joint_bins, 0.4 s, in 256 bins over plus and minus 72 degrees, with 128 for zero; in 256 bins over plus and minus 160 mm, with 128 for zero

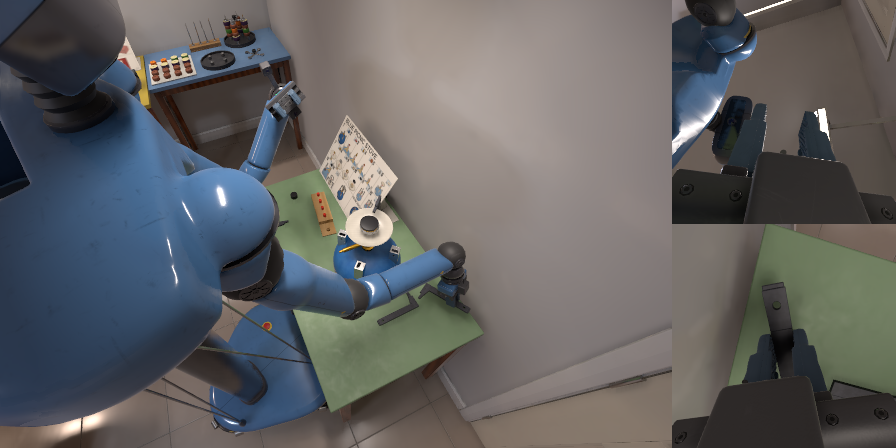R joints 18 22 69 -16 -83 66, 552 -432 79, 4 -29 -96, -99 -12 0, 19. L joints 4 22 118 131 -89 117, 385 70 639, -43 -79 44, 86 -22 45, 33. Torso joints 705. Base. Camera 32 -486 1046, 39 45 -80, 72 -69 -4

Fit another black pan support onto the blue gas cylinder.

123 110 159 119 126 84 26 128 128 128 128 128 128 90 128 128 128 128
